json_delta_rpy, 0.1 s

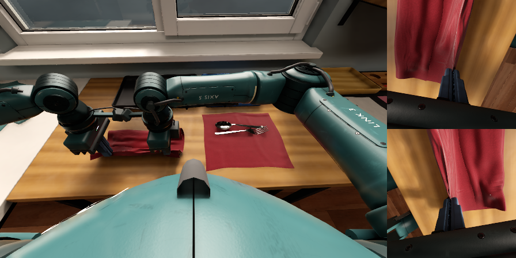R 329 82 47, -3 0 -100, 100 3 -3, 2. L 323 262 48, -4 -1 -100, -100 -3 4, 2. Base. Head 0 52. Camera 105 0 432, 62 0 -78, 0 -100 0

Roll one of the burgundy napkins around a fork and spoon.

{"right": {"position": {"x": 5.2, "y": -0.2, "z": 3.7}, "rotation": {"roll": 0.1, "pitch": 0.7, "yaw": 0.0}, "grip": 0.00}, "left": {"position": {"x": 5.0, "y": -0.1, "z": 3.7}, "rotation": {"roll": 0.2, "pitch": 0.7, "yaw": 0.0}, "grip": 0.00}}
